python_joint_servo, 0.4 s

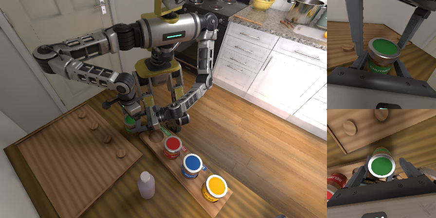R joints 91 79 -100 133 -96 83 127, 310 -294 99, 0 0 -100, -96 -28 0, 98. L joints 34 -9 -64 72 -91 45 -66, 310 -288 61, -23 -94 -26, -97 24 1, 69. Torso joints 343. Base. Camera 752 -356 674, -58 29 -76, 41 91 4
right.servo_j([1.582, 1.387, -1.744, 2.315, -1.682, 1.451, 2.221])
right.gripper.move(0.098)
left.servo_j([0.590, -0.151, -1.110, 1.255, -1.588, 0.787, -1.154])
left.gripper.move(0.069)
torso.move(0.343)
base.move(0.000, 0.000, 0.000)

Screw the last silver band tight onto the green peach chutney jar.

right.servo_j([1.647, 1.426, -1.674, 2.339, -1.602, 1.535, 2.168])
left.servo_j([0.590, -0.151, -1.109, 1.254, -1.586, 0.789, -1.157])
left.gripper.move(0.061)
